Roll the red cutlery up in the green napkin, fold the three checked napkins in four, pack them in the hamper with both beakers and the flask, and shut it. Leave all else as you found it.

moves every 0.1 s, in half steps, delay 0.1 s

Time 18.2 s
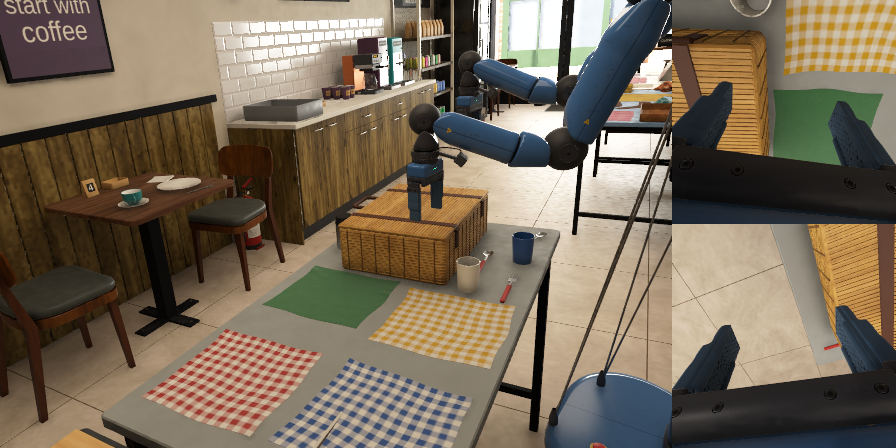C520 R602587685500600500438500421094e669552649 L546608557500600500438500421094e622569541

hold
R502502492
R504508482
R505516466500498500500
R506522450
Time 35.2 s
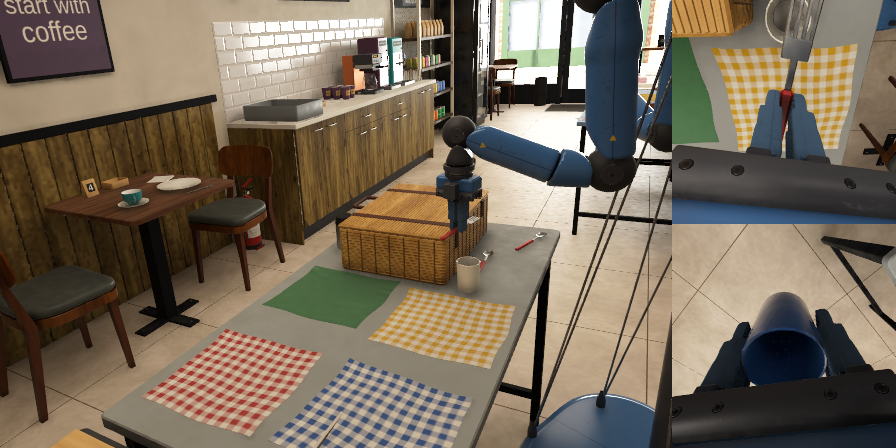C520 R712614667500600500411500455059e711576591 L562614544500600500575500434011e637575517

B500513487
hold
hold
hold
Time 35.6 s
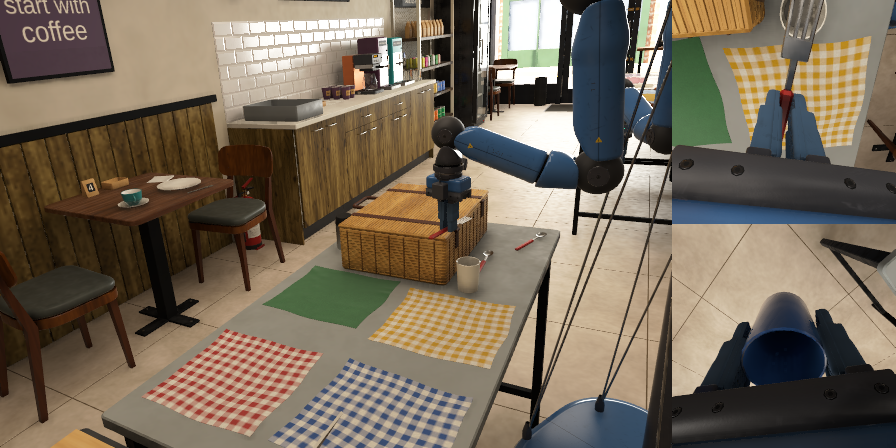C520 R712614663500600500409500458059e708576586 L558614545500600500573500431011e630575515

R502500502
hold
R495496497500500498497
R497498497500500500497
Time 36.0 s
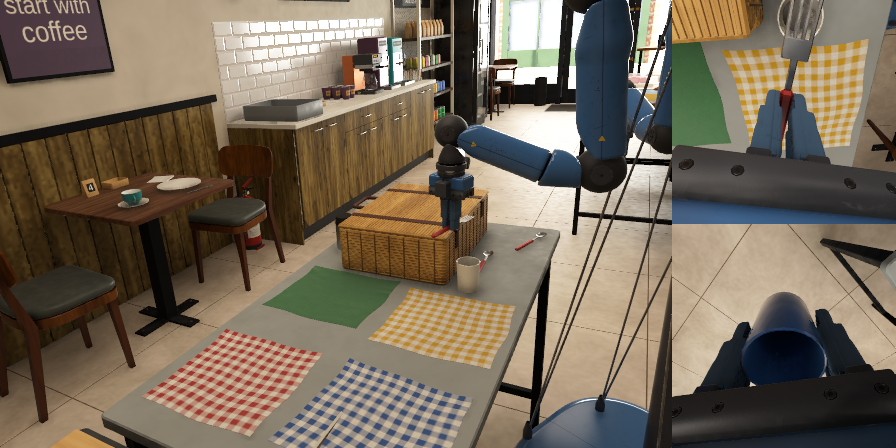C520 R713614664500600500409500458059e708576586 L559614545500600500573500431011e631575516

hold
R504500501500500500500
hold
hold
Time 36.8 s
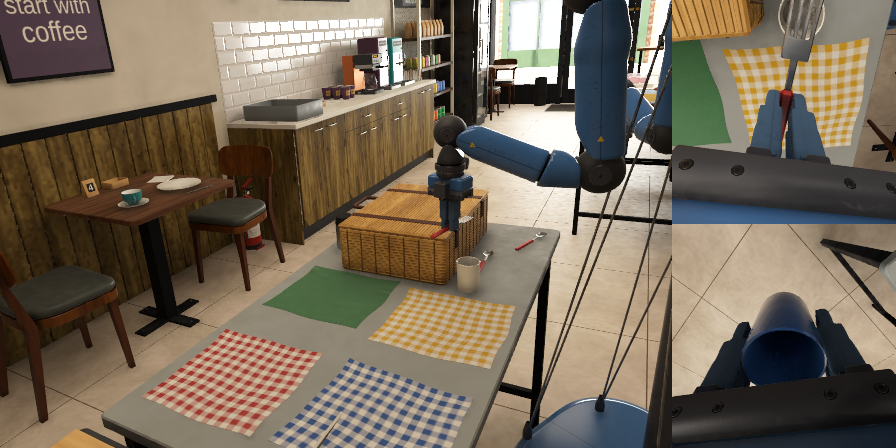C520 R713614663500600500409500458059e708576586 L559614545500600500573500431011e630575515

R500500500500500500497 L454506505500494500500
R500500500500500500497 L437508509500494500500
L418510511500492500500
R500498500500500500497 L406512511500490500500
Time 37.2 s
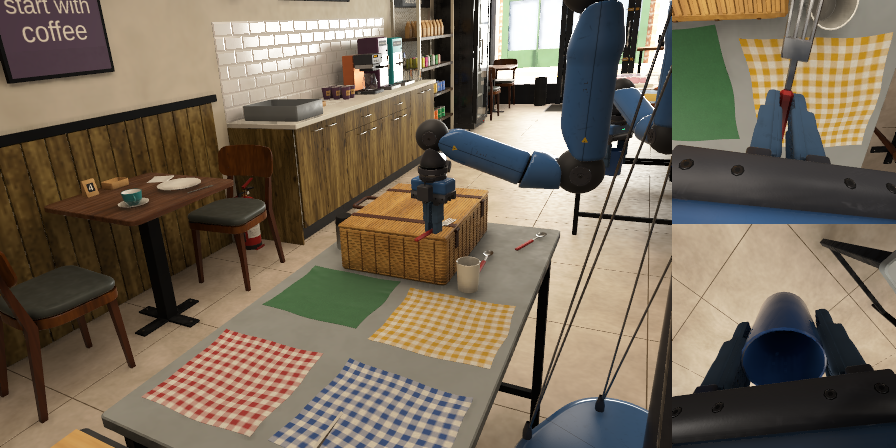C520 R713614663500600500409500458059e708576586 L547616547501600500576500435011e622576519

R500498500500500500497 L404512510500488502500
L404512510500488502500
R500500500500500500497 L406512511500490502500
R500500500500500500497 L405510513502490502500
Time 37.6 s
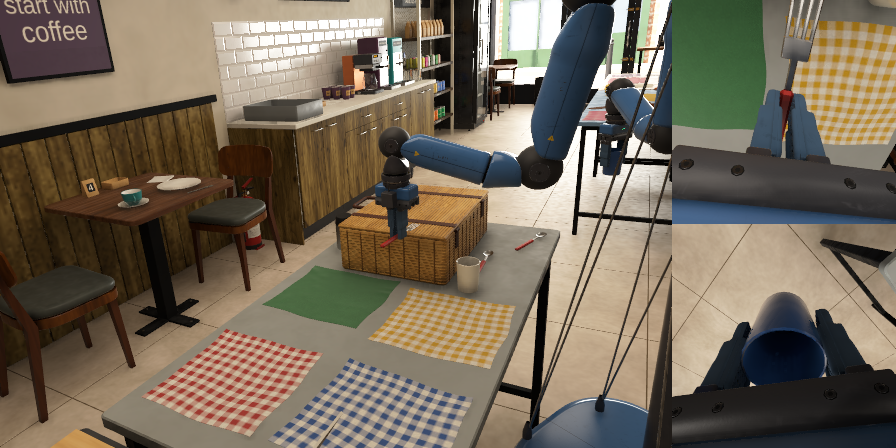C520 R713614663500600500409500458059e708576586 L525619549501600500581499442011e603574525

R500500500500500500497 L405510513502490502500
R500498498500500500497 L408512511500490500500
R500498498500500500497 L418510509500490500500
R500498500500500500497 L431508508500492502500
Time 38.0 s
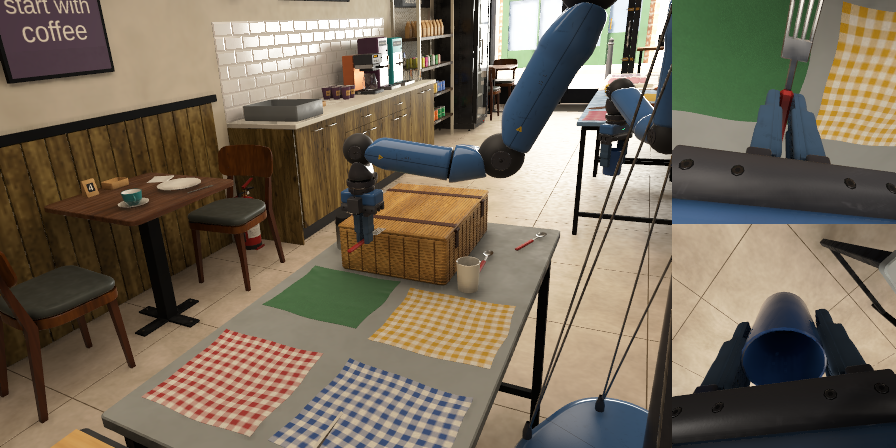C520 R713614663500600500409500458059e708576586 L505622552501600500585499448011e584567530

L452506504500494502500
L473502502
R502500498500500500497 L487500501
R502500498500500500497
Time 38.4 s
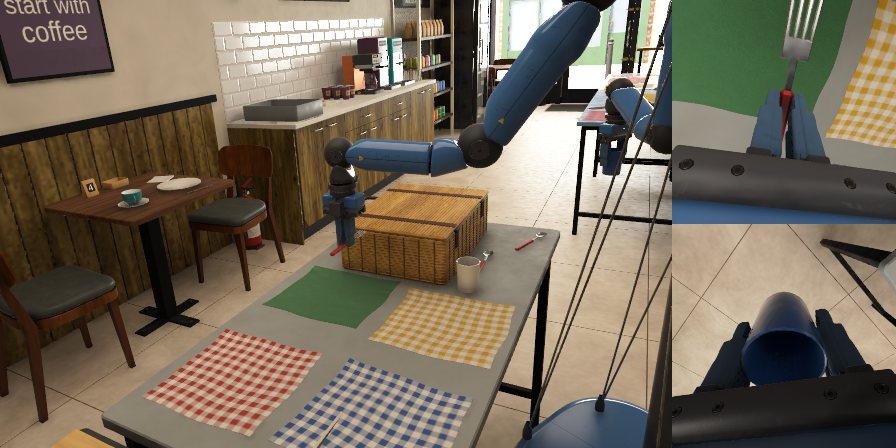C520 R712614663500600500409500458059e708576586 L495623553500600500587500451011e573561532

hold
hold
R500500500500500500497
R500508500500500500497e500508500 L500508500e500510500
R500522500e500524500 L500522500e500524500
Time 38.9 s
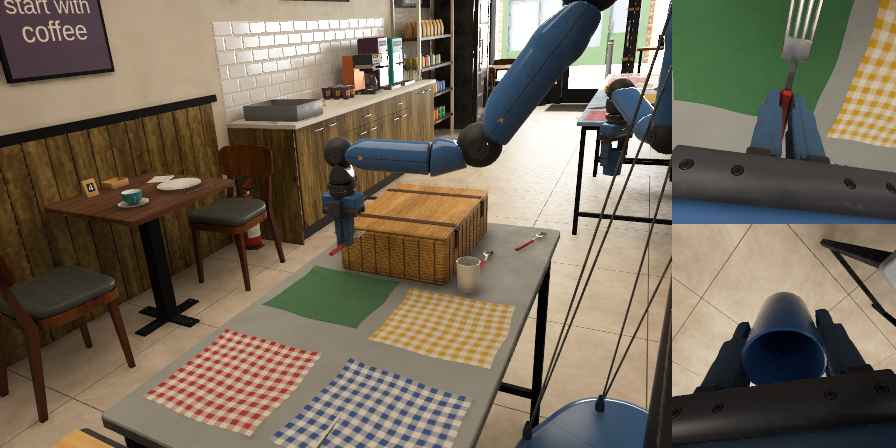C520 R713615663500600500409500458059e708576586 L495623553500600500587500451011e572562533

R500536500e500536500 L500536500e500538498
R500546500e500542498 L500546500e500542498
R500550500e501542496 L500552500e500542500
R500544500e500540498 L500546500e500542500
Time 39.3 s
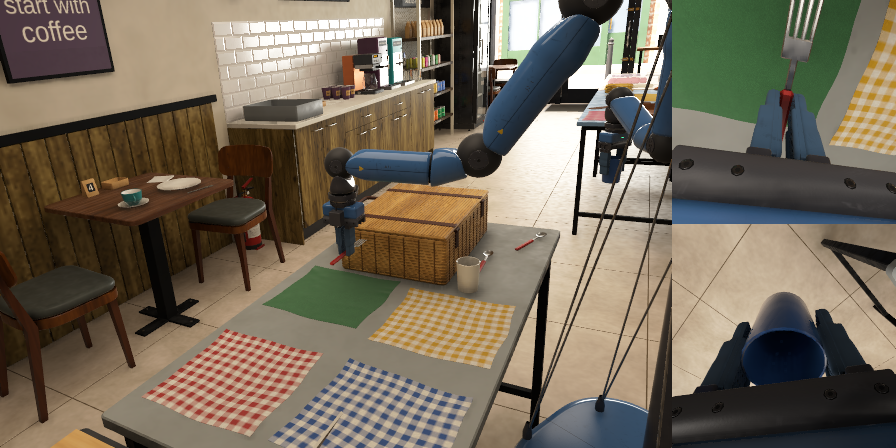C520 R713622663500600500409500458059e708583586 L495631553500600500587500451011e572568533

R500540500e500540500 L500540500e500542498
R500540500e500540500 L500540500e500542498
R500540500e500540500 L502540498e500542498
R500536500500500500497e500540500 L500536500e500540498
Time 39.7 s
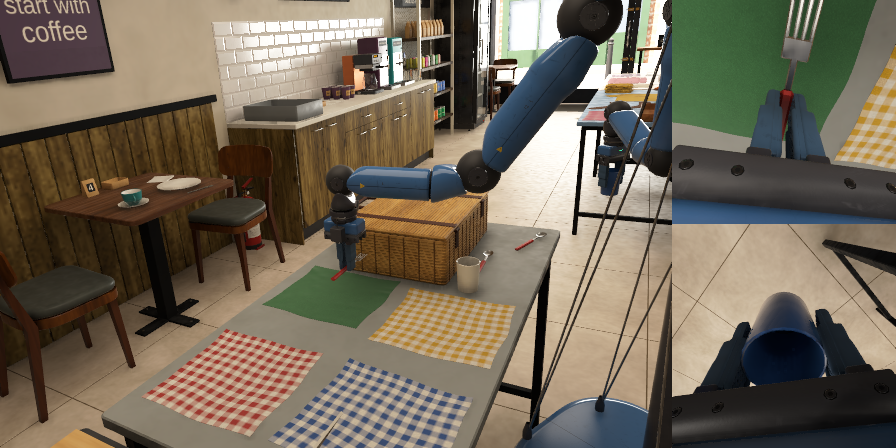C520 R713634663500600500409500458059e708594586 L495642553500600500587500451011e572580533

R500530500500500500497e500540502 L500530500e500540498
R500516500500500500497e500530502 L500516500e500532498
R500502500500500500497
R500498498500500500497
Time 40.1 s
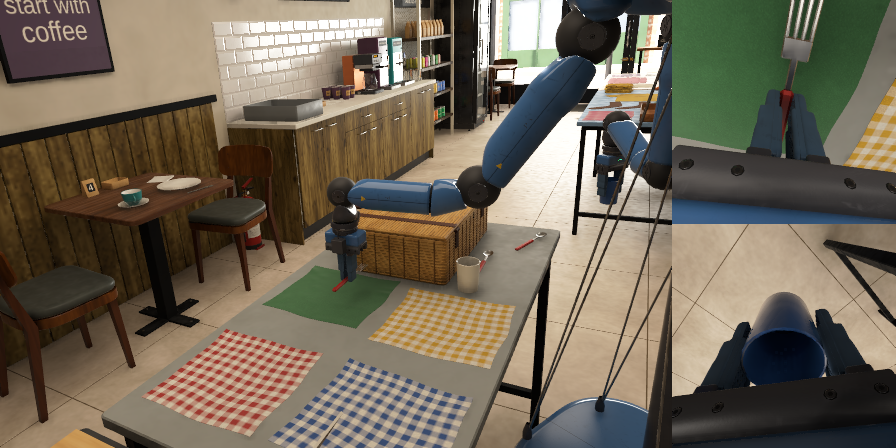C520 R713639663500600500409500458059e708600586 L495648553500600500587500451011e572586533

R500500498500500500497
hold
hold
hold
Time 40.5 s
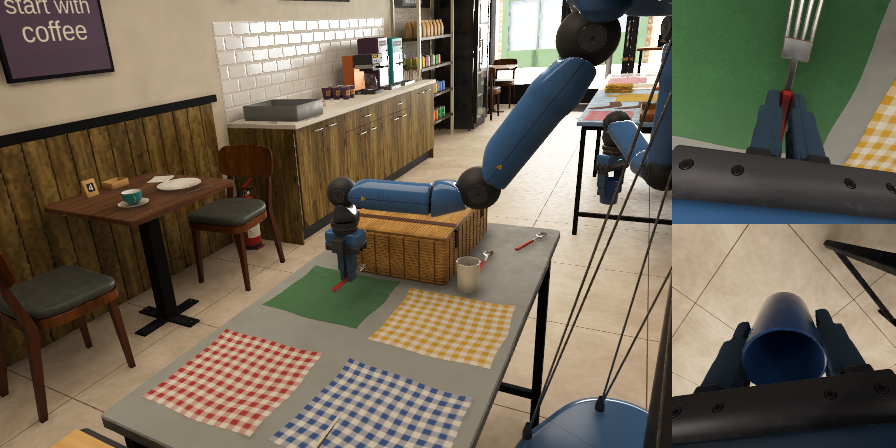C520 R713639663500600500409500458059e708600586 L495647553500600500587500451011e572586533

L500512500
L502522500
L500528500
L500532498
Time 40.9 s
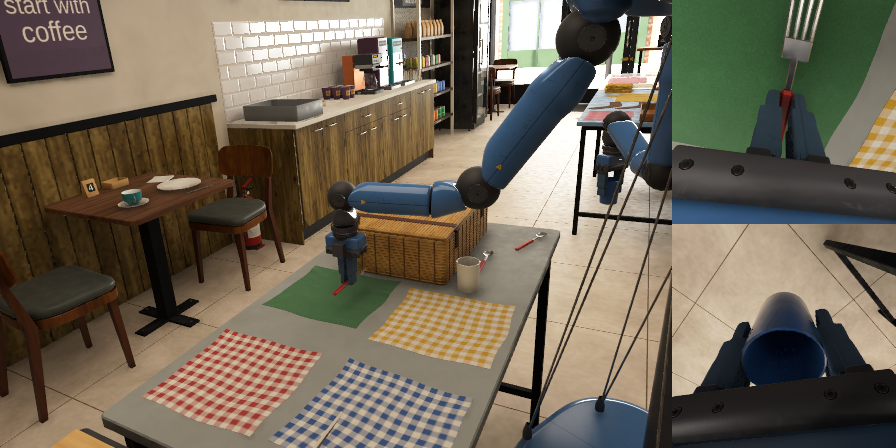C520 R713639663500600500409500458059e708600586 L495651553500600500587500451011e572586533

L500536498
L500534500
L500528500
L502520500
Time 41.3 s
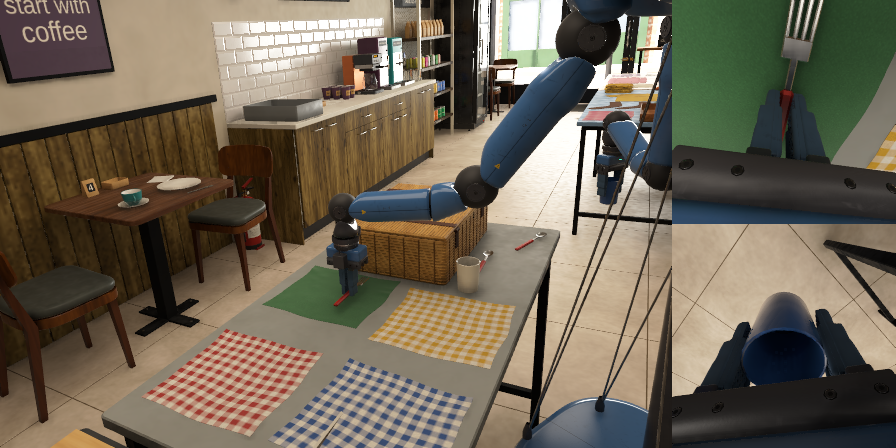C520 R713639663500600500409500458059e708600586 L495659553500600500587499451011e571585533

L502510500
R502500500500500500497
R502500500500500500497 L500500500
R500498500
R500498500500500500497
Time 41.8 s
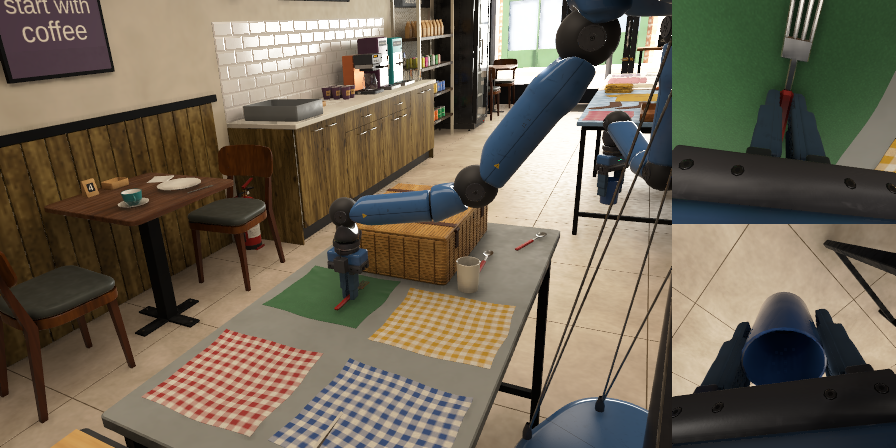C520 R713639663500600500409500458059e708600586 L496661553500600500587500451011e571585533

R500500500500500500497
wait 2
R500498500500500500497 L500500500500500500517
R500498500500500500497
R500498500500500500497
R500500498500500500497
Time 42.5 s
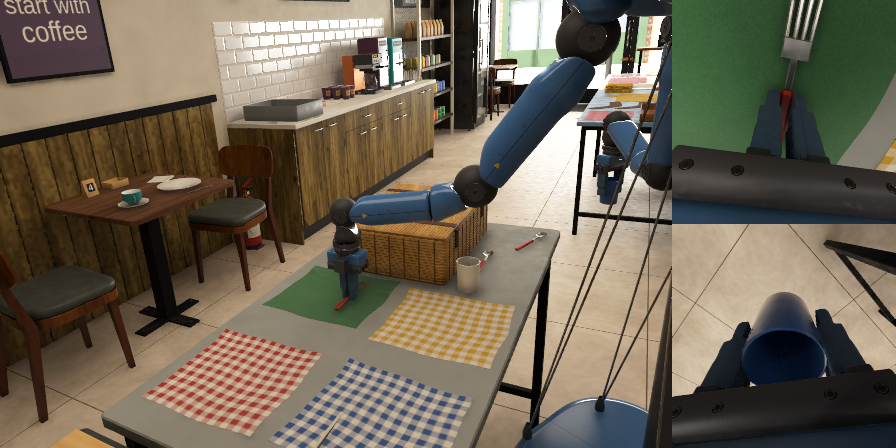C520 R713639663500600500409500458059e708600586 L496661553500600500587500451013e571585533

R500500500500500500497
hold
R500498500
R500498498500500500497
R500498498500500500497
R500500500500500500497
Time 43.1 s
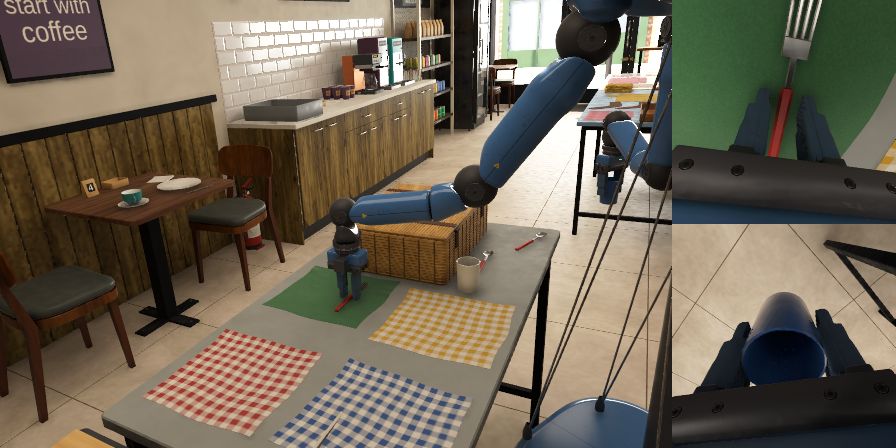C520 R713639663500600500409500458059e708600586 L496661553500600500587500451028e571585533

R500500500500500500497
L500496500
R500498500500500500497 L500486500
R500498500500500500497 L500474500
R500500500502500500497 L505456497
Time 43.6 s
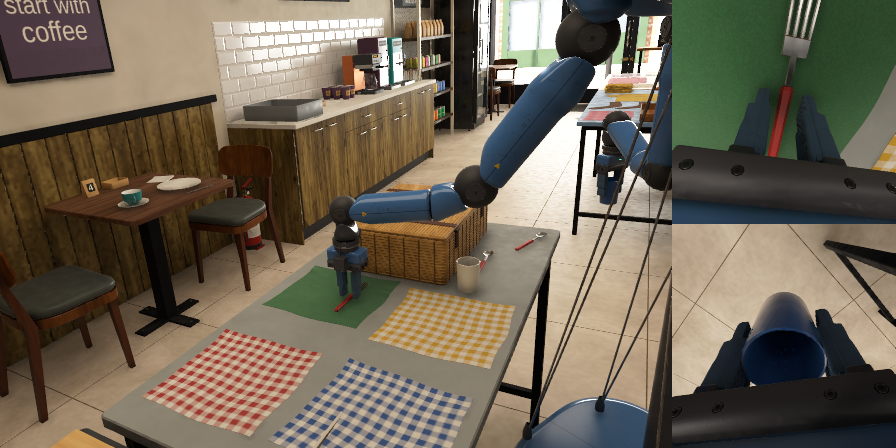C520 R713639663500600500409500458059e708600586 L495659553500600500587500451028e571585533

R500500500502500500497 L514446493
R502498498500500500500 L542452484
R502498498500500500497 L569464476
R500498500500500500497 L584476471
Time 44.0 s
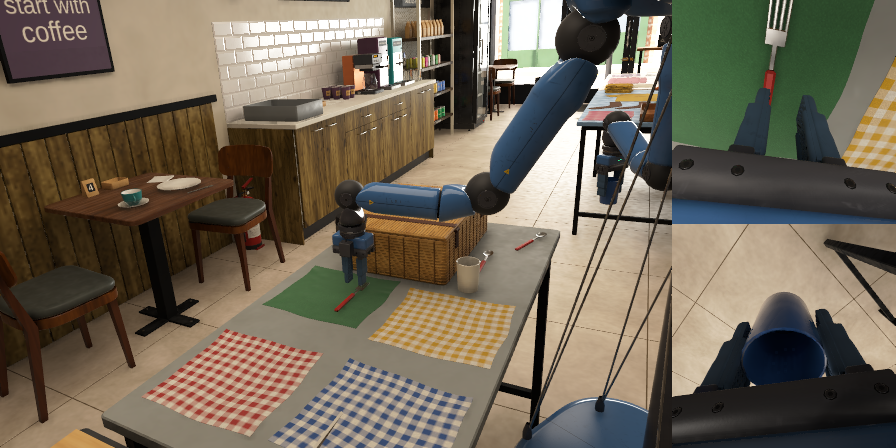C520 R713639663500600500409500458059e708600586 L502648551500600500587500451028e577589531

R500500500500500500497 L588480470
R500500500500500500497 L588482470
L588482470500500498503
L589482468
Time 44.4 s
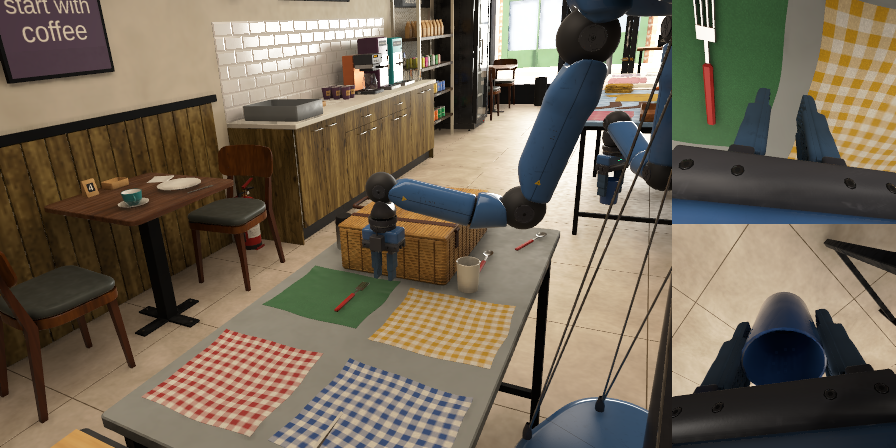C520 R713639663500600500409500458059e708600586 L523643543500600500587500451028e600598525

R500498500500500500497 L589482468
R500498500500500500497 L588482470
R502498500500500500497 L590482472
R500500500500500500497 L590482482
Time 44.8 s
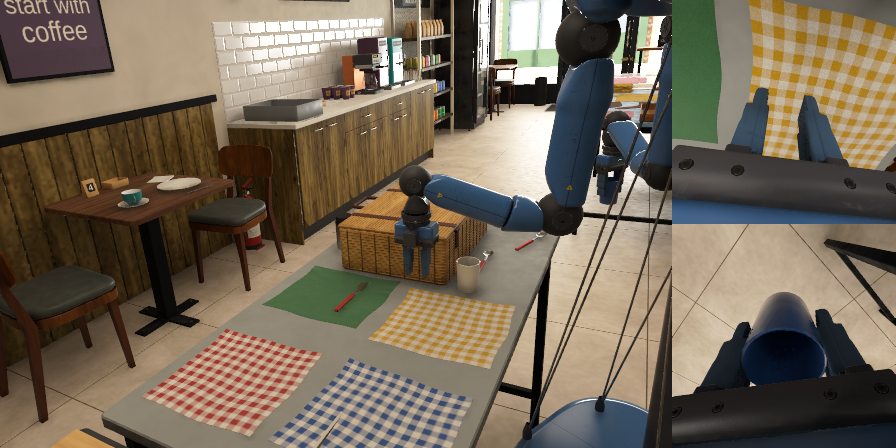C520 R713639663500600500409500458059e708600586 L540639537500600500587500451031e614600521

R500500500 L591484495500498500500
R500500498500500500497 L589486515
R500498498500500500497 L567490520
R500498500500500500497 L530496512
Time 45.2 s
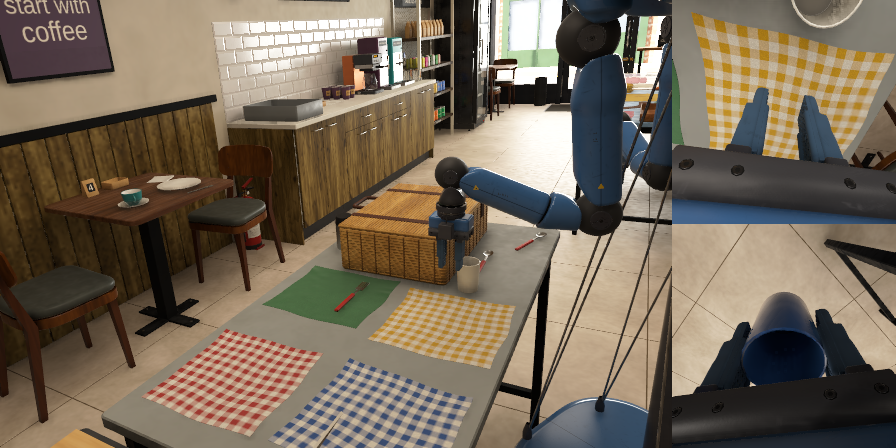C520 R713639663500600500409500458059e708600586 L560636538499600500588501452031e632599516

R500498502500500500497
hold
R498500500
R500500498500500500497 L500500500
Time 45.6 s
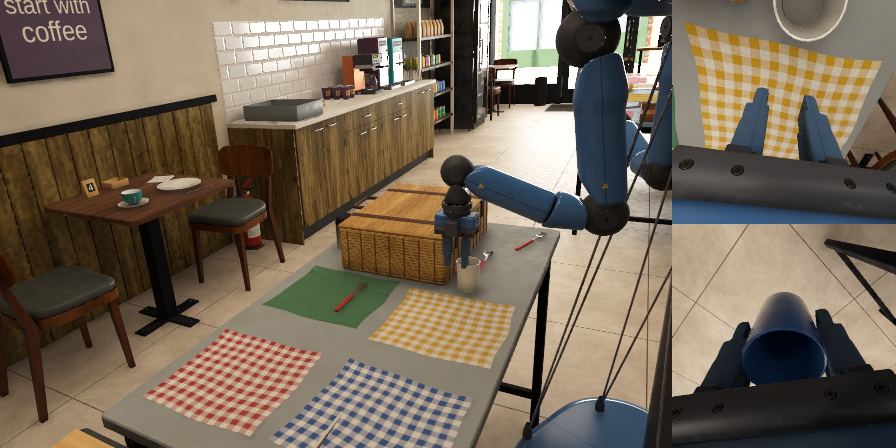C520 R713639663500600500409500458059e708600586 L561636539500600500588500452031e635599515

R500500498500500500497 L506498511
R500498500500500500497 L511498525
R500498500500500500497 L518498541
R500498500500500500497 L525498554500502500500
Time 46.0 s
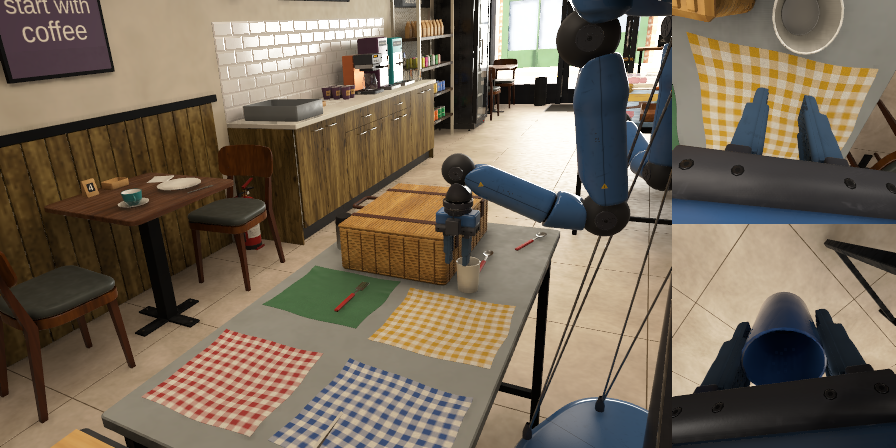C520 R713639663500600500409500458059e708600586 L563635542500600500588500452031e634599514

R500500500500500500497 L535498567502502500500
R500500500500500500497 L545498575
L555498577502500502500
R500498500500500500497 L558500576503498503500
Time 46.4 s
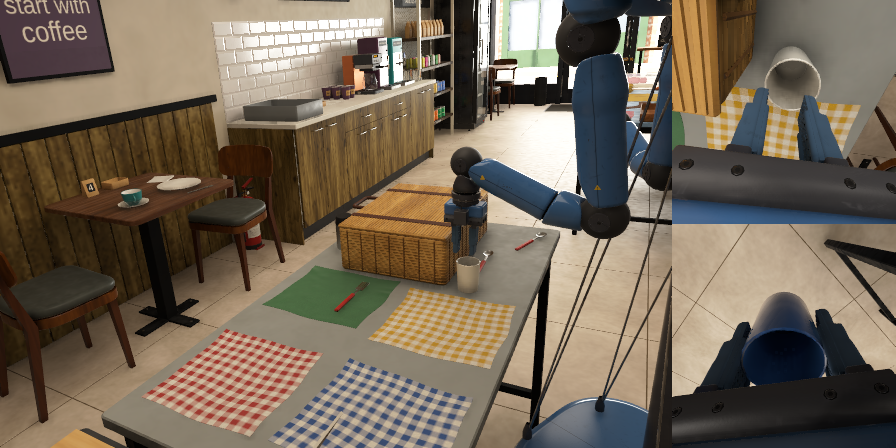C520 R713639663500600500409500458059e708600586 L573635560498600500587502451031e632599509

R500498500500500500497 L560502574505498503500
R500498500500500500497 L558504574503498503500
R500500500500500500497 L556508575502496502500
R500500500500500500497 L549514578
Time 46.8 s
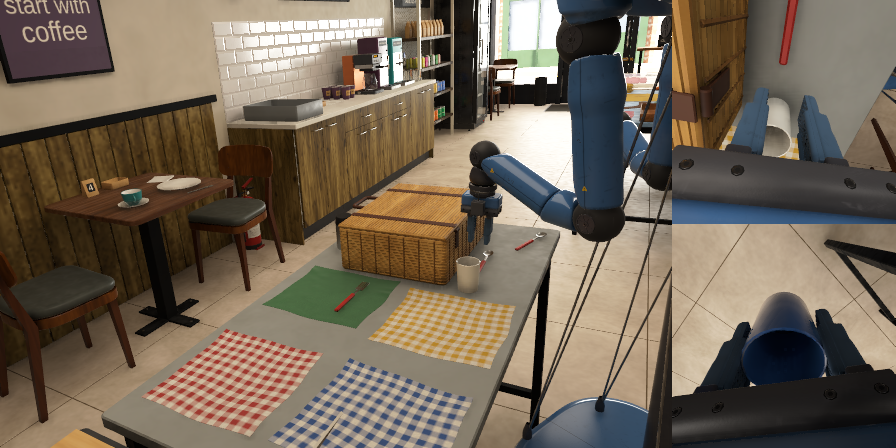C520 R713639663500600500409500458059e708600586 L585636574496600502588505453031e628599507

L538526573
R500500500500500500497 L526536563
R500498500500500500497 L512546541
R500498498 L500550520
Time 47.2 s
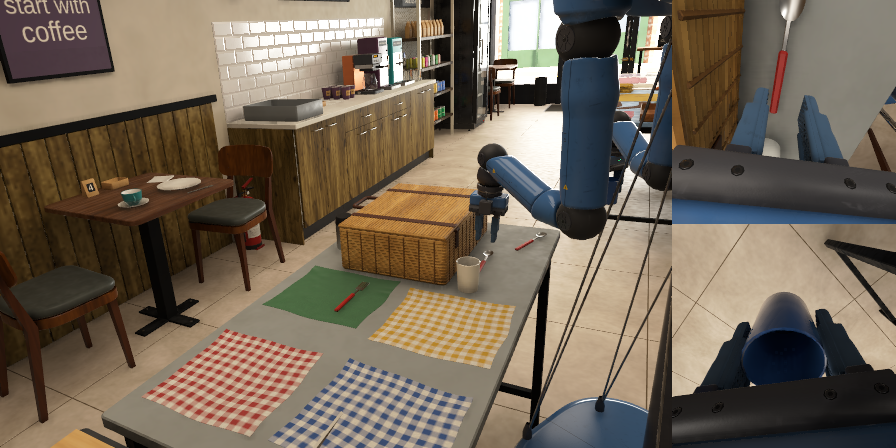C520 R713639663500600500409500458059e708600586 L592642589495600502588505453031e622600514

R500498498500500500497 L496542509
R500498498500500500497 L497528505
R500498500500500500497 L498514502502500500500
R500500500500500500497
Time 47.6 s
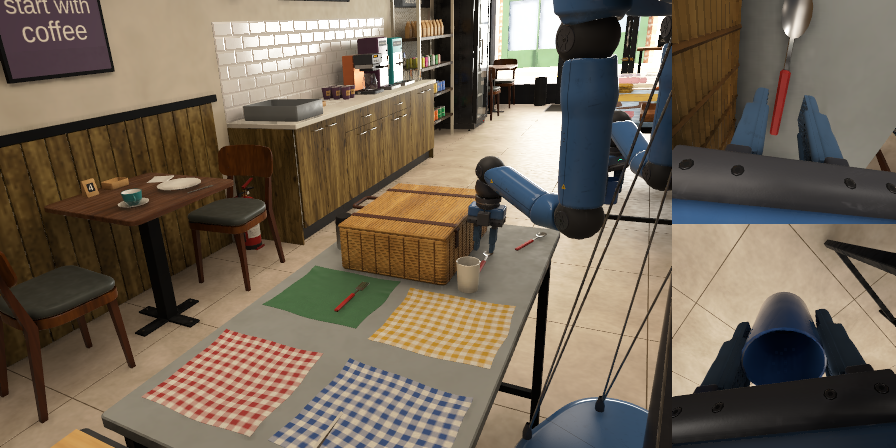C520 R713639663500600500409500458059e708600586 L592650591496600502588505453031e622600515

R500500500500500500497
R500500500500500500497
R500498500500500500497 L500500500
R500498500500500500497 L500512500
R500498500500500500497 L498524502
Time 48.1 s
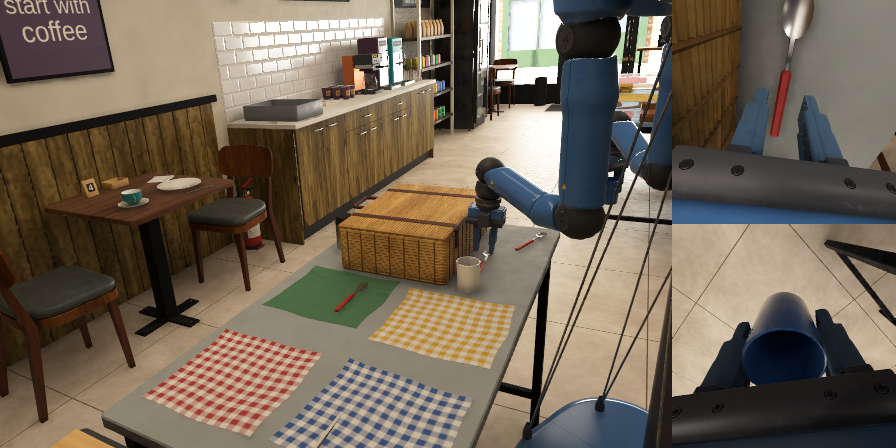C520 R713639663500600500409500458059e708600586 L592652591495600503588505453031e622600515

R500500500500500500497 L498534502
R500500500500500500497 L498538502
L498534502
R500498500500500500497 L498526502
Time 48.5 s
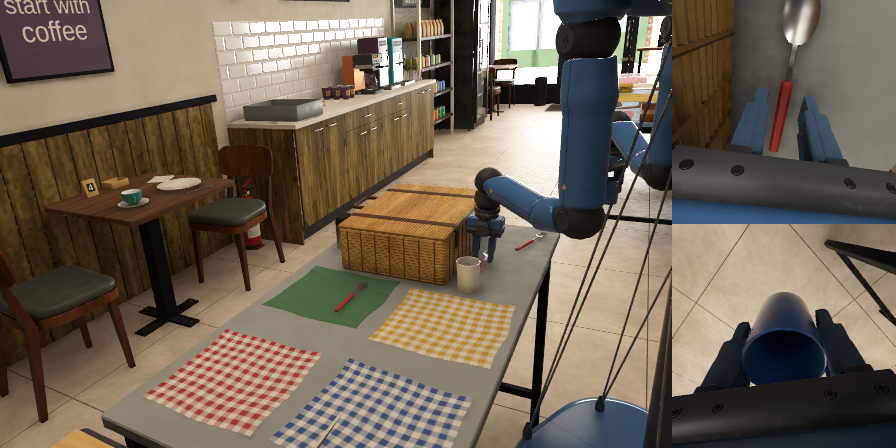C520 R713639663500600500409500458059e708600586 L591659591496600502588505453031e622600515

R500498500500500500497 L498514500
R500498500500500500497
R500500498500500500497
R500500498500500500497
R500498500500500500497 L500500500500500500492
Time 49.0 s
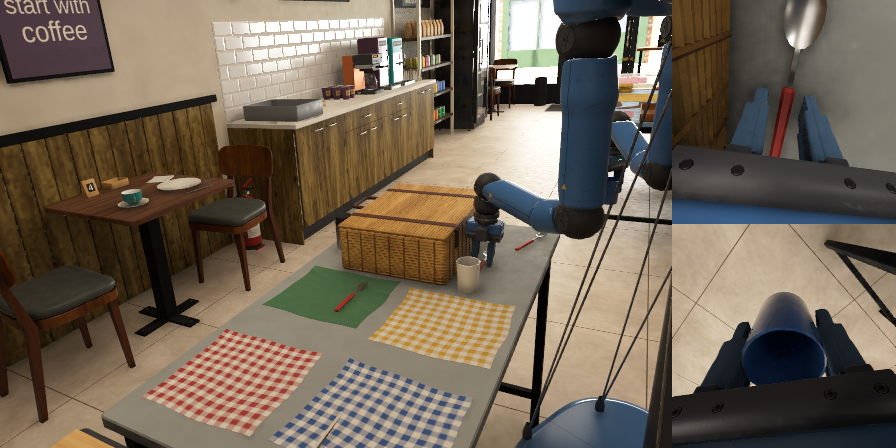C520 R713639663500600500409500458059e708600586 L591661591495600503588505453031e622600515

R500498500500500500497
R500500500500500500497
R500500500500500500497
L500498498500500500492
R500498500500500500497
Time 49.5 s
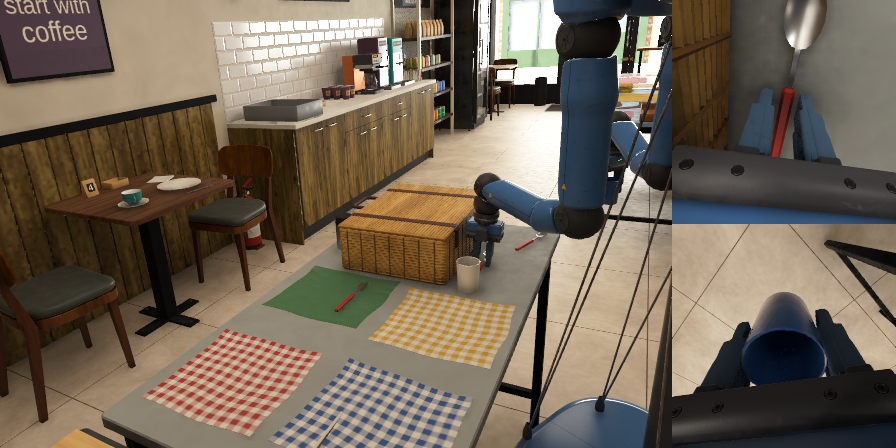C520 R713639663500600500409500458059e708600586 L591661591495600503588505453023e622600515

R500498500500500500497 L500500500500498500494
R500498500500500500497
R500500500500500500497 L500500500500500500496
R500500500500500500497
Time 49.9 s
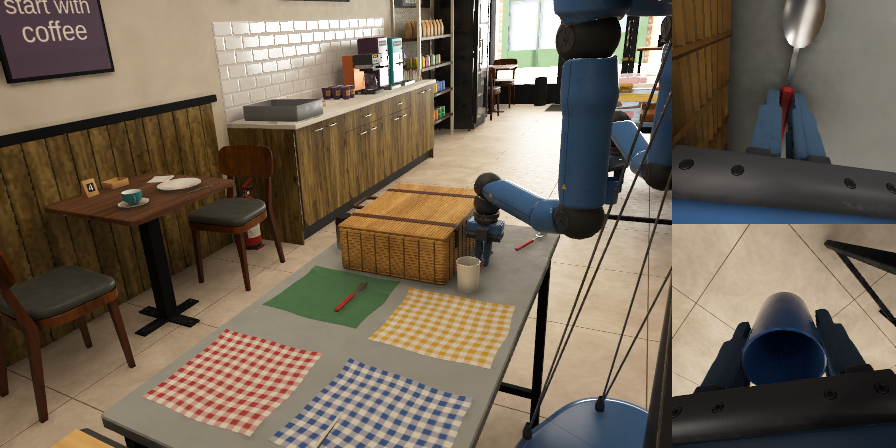C520 R713639663500600500409500458059e708600586 L591661591495600503589505454011e622600515

L500500500500500500496
R500498498500500500497
R500498498500500500497
R500500500500500500497
R500500500500500500497
L500498500
R500498500500500500497 L502488498
R500498500500500500497 L503474497
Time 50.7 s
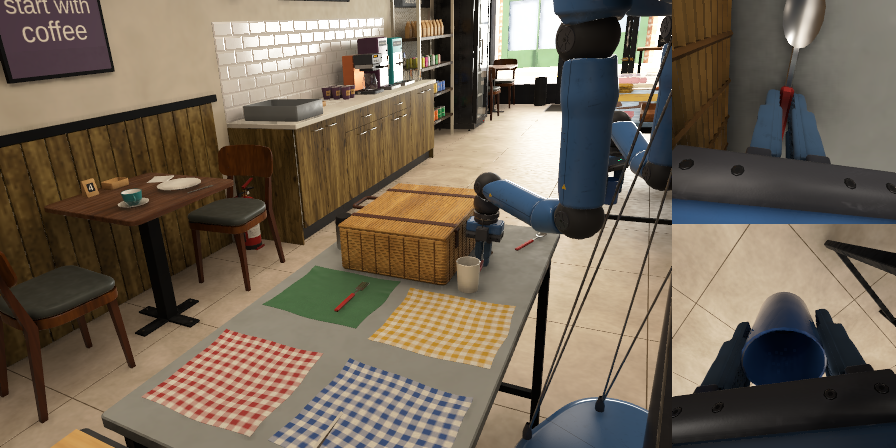C520 R713639663500600500409500458059e708600586 L591661591495600503589505454011e622600515

R500498500500500500497 L503456497
R500498500500500500497 L503444497
R500500500500500500497 L504438493
R500500500500500500497 L501436486
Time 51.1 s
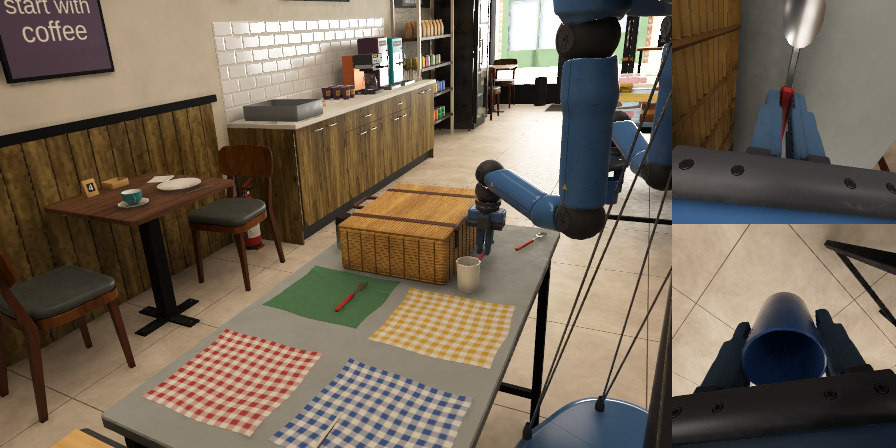C520 R713639663500600500409500458059e708600586 L592650590495600503589505454011e622600514

L490440469
R500498498500500500497 L478448448
R500498498502500500497 L465462433
R500498498502500500497 L457474423498502500500
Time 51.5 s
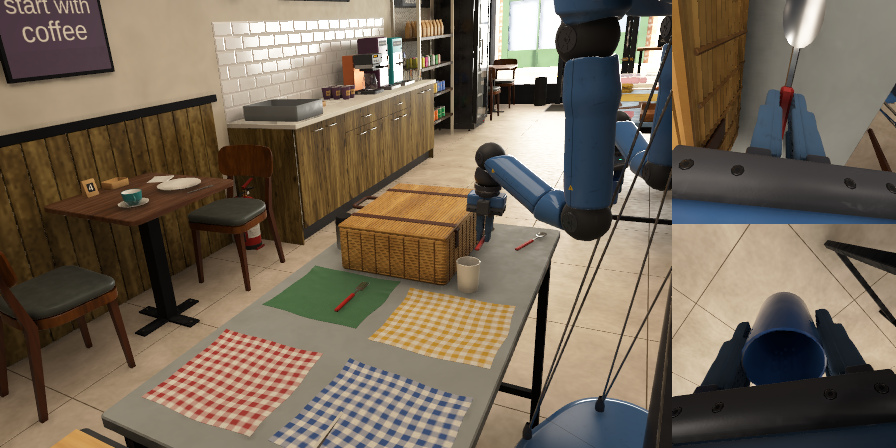C520 R713639663500600500409500458059e708600586 L588638582496600503589505454011e624600511

L449484422498504498500
R500498500500500500497 L442492424497504497500
R500500502500500500497 L442496426497502497500
R500500502500500500497 L442500426497502497500
